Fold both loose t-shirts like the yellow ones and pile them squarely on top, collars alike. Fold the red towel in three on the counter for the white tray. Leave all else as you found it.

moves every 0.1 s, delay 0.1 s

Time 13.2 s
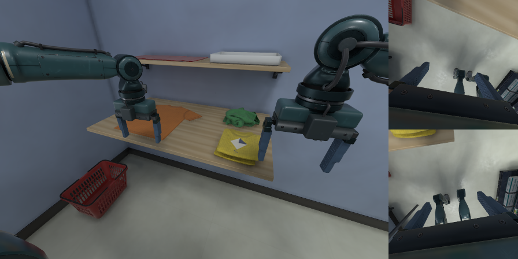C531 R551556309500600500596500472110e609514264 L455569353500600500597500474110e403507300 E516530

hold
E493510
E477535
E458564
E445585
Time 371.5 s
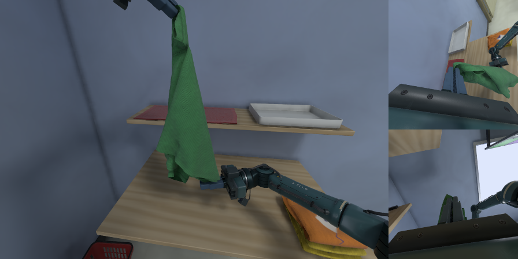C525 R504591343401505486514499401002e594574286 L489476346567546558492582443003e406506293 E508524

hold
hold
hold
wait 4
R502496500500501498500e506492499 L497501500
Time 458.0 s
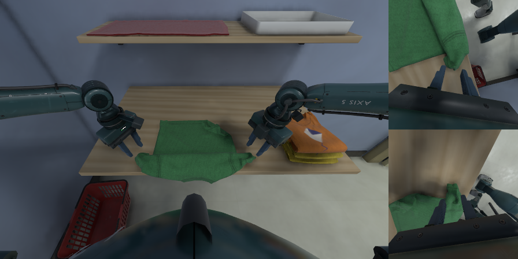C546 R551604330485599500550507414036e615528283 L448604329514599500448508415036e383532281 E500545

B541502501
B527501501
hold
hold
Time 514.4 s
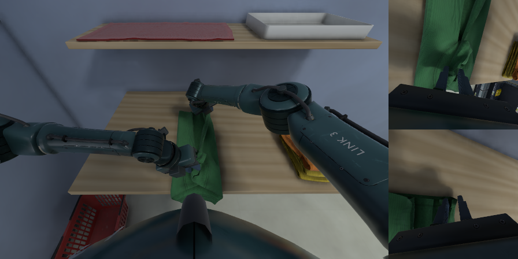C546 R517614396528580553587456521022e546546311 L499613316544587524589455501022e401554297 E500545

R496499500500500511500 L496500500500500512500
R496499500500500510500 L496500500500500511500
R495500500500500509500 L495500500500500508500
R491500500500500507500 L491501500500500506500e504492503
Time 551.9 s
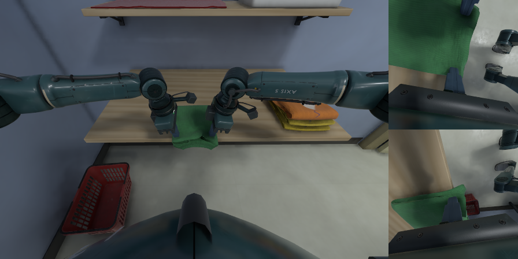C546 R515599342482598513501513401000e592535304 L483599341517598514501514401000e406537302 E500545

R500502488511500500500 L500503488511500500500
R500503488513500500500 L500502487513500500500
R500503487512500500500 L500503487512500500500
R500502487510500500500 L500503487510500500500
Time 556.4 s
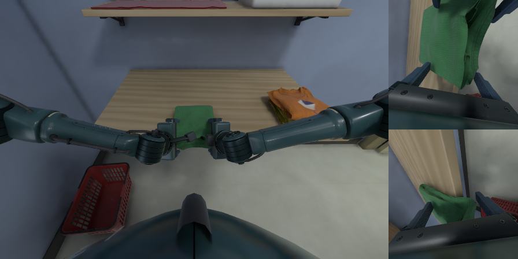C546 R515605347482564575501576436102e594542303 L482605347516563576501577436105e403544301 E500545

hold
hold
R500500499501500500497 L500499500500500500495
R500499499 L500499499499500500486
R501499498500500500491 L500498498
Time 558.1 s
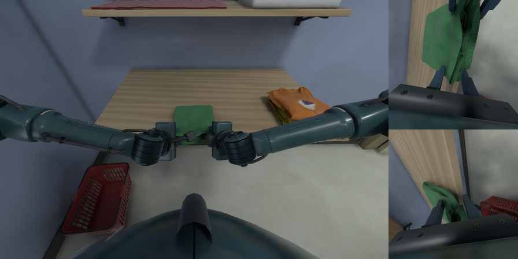C546 R515601343482563576500577436041e595541302 L483601343517563576501577436038e402543300 E500545

R500498498500500500490 L500498497500500500490
R500498498500500500490 L500498498
R500499498500500500490 L500498498500500500490
R500499498500500500490 L500499498500500500490
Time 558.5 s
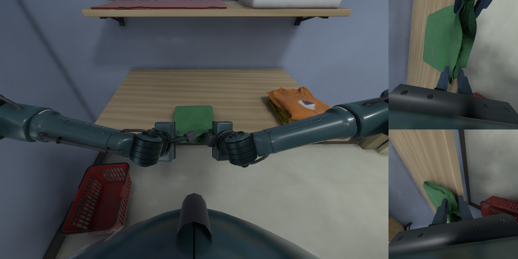C546 R515600342482563576500577436022e596540302 L483600342517563576501577436020e402542300 E500545

R500500497500500500490e499496501 L500500497500500500494
R500500497500500500494e497497501
R500501497500500499495 L500501498
L500501498
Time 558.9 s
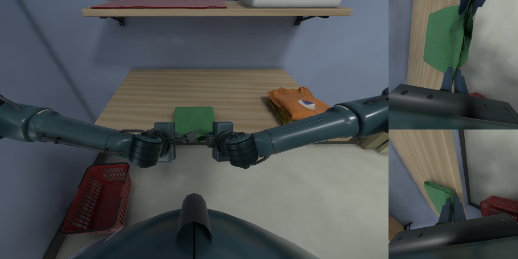C546 R515600341482563576500577436007e595539302 L483600341517563576501577436007e402542300 E500545

R500501499 L500501498
hold
hold
hold
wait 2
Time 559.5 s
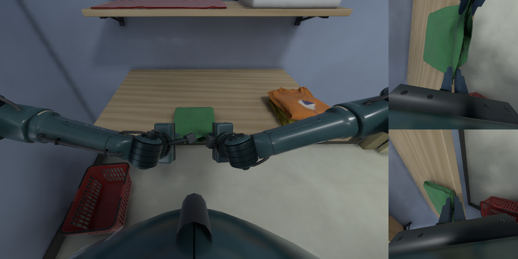C546 R515600341482563576501577436006e595539303 L483600341517563576501577436007e402543300 E500545

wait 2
R500497500498500501500 L500496500499500500500
R500492500497500501500 L500492500497500500500
R500487501496500500500 L500487501496501500500e498485500
R501483502494500500500 L500484501495500500500
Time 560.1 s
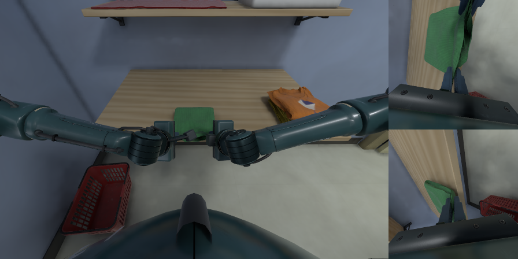C546 R515598341481565574500575434006e596538302 L483598341517565574501575434007e402541300 E500545

R501479502493500500500 L500480501493500500500
R500477501492500500500 L500477501492500500500
R500476501491500500500 L500475501492500501500
R500476500490500500500 L500476500491500501500
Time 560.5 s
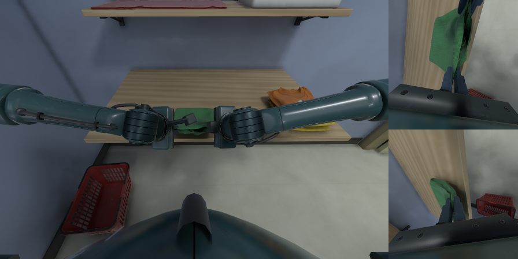C546 R515589341482572567501568427006e597531301 L483589341517572567501568426007e400533299 E500545

R501475499490500500500 L500475499490500500500
R500475498490500500500e500479495 L500475498490500500500
R500475497490500500500 L500475497490500500500
R500476495490500500500 L500476496490500500500
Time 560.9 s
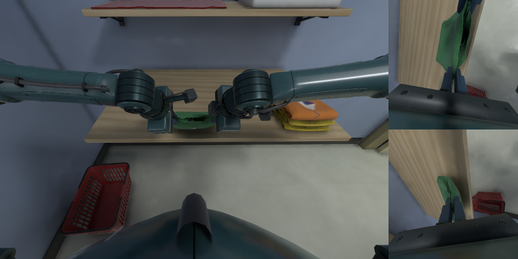C546 R515578341482581555501557418006e598522299 L483578341517581556501556417007e400525297 E500545

R501476494489500500500 L500476495490500500500e500483496
R500476494490500500500 L500477494490500500500
R500477492491500500500 L500477492491500500500
R500478491491500500500 L500477491492500500500
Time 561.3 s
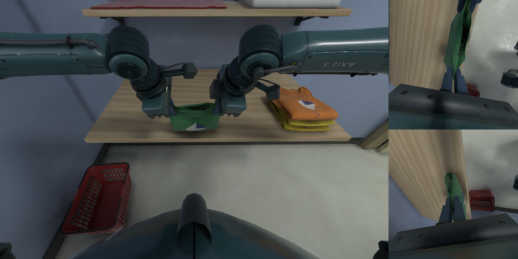C546 R515568338482588543501544410006e598516297 L483568338517589543501544410007e400519296 E500545

R500478489492500500500 L500478489492500500500
R500478486493500500500 L500478487493500500500
R500479483493500500500 L500479484493500501500
R500479482493500500500 L499480482493500501500
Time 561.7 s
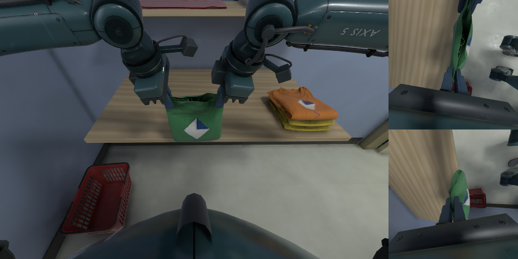C546 R515559333481593533501534406006e598512296 L483559333517593533501534406007e401515295 E500545

R500480481494500500500 L500481481494500500500
R500482480494500500500e500488494 L499482480495500500500
R500484480495500500500 L500483480495500500500
R501484480495500500500 L500484480495500500500
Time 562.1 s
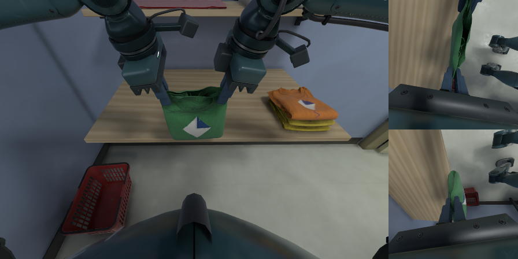C546 R516550325481595524501525403006e598508294 L483550324517595525500526403007e401511293 E500545

R501486479495500499500 L500486479495500500500e500489494
R500487478496500500500 L500487478496500500500
R500489478497500500500 L500489479497500500500
R500491481497500500500 L500492481497500500500
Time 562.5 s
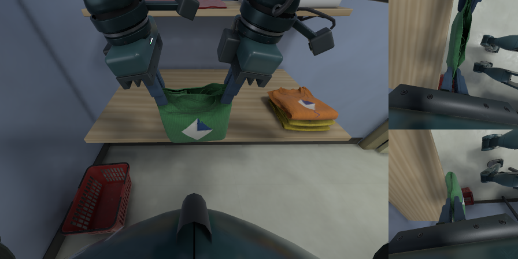C546 R516544316482596519501520402006e598504291 L483544315518596520501520402007e401506291 E500545

R500494486 L500494485
R500496490 L500496490
R500497495499500500500 L500498495499500500500
hold
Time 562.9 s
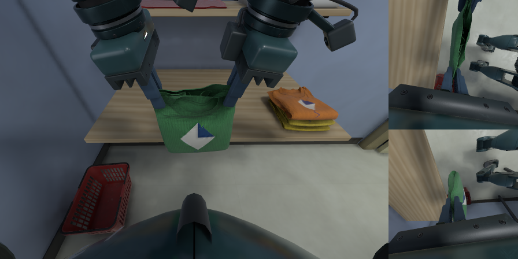C546 R516542310482597517501518402006e599503290 L483542310518597518500518402007e401505290 E500545

R500500500
hold
hold
hold
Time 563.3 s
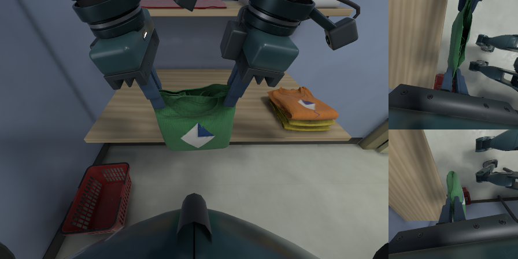C546 R516542310482597517501517401006e599503290 L483542309518597517501517402007e401505290 E500545

B500499500
B501496500
B502493500
B504489500
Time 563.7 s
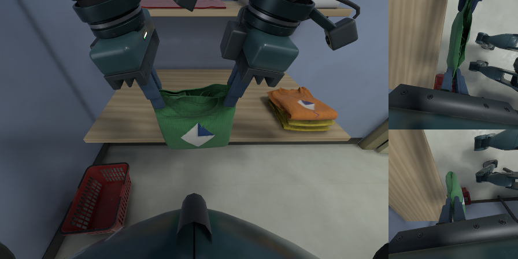C546 R516542310482597517501517401006e598503290 L483542310518597517501517402007e400505290 E500545

B504486500
L500500500 B505483499
R500500500 B506481499
B507478500
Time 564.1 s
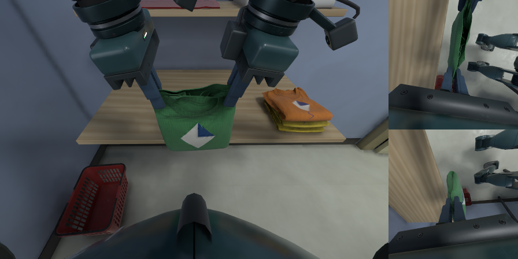C546 R516542310482597517501517401006e598503290 L483542310518597517501517402007e400505289 E500545

B508475500
B508472499
B509470499
B510469499
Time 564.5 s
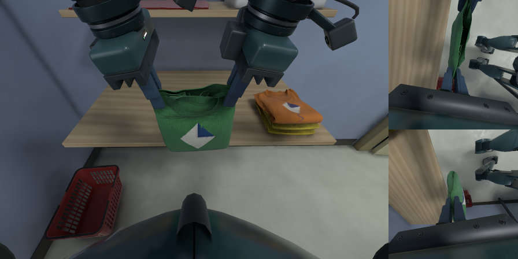C546 R516542310482597517501517401006e597503289 L483542309518597517501517401007e399505289 E500545

B510467500
B511465500
B511464499
B511463499
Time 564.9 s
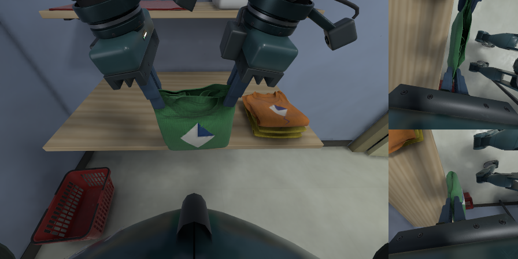C546 R516542310482597517501517401006e597503289 L483542309518597517501517402007e399505289 E500545

B512461499
B512460499
B512460499
B512460499
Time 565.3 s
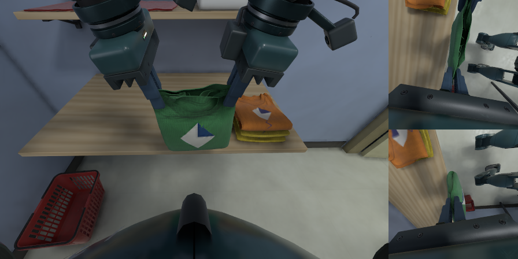C546 R516542310482597516501517401006e596503289 L483542309518597517501517401007e398505289 E500545

B512461499
B513460499
B512461500
B512462500
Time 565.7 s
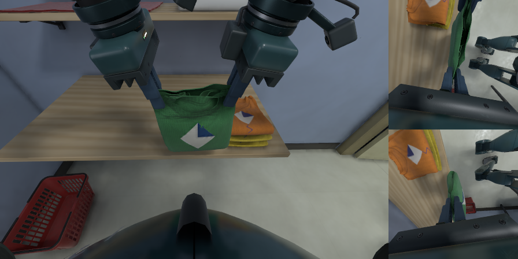C546 R516542310482597517501517401006e596503289 L483542309518597517501517402007e398505289 E500545

B511463499
B511464499
B511465499
B510467499
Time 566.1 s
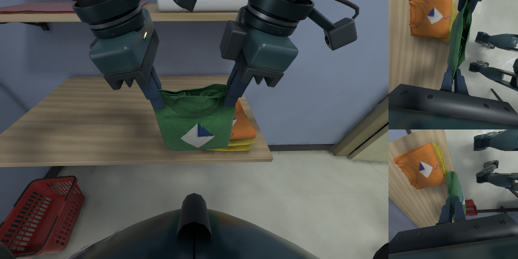C546 R516542310482597517501517401006e597503289 L483542309518597517501517402007e399505289 E500545

B509469499
B509472500
B508474500
B507476500
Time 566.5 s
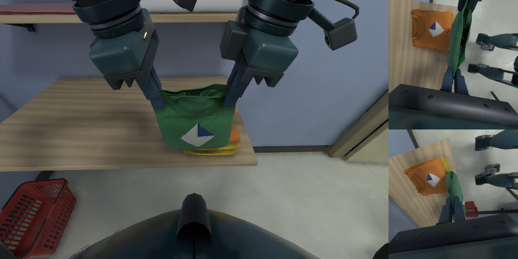C546 R516542310482597517501517401006e597503289 L483542309518597517501517402007e399505289 E500545

B506479499
B506482499
B505485500
B504488500
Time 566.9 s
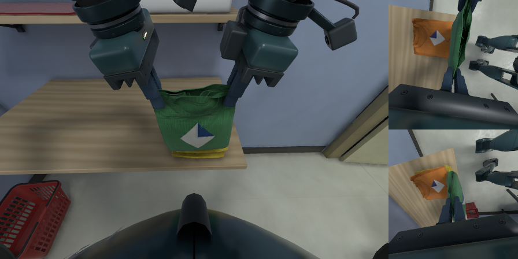C546 R516542310482597517501517401006e598503290 L483542309518597517501517401007e400505289 E500545

B503491500
B502494500
B501497500
hold
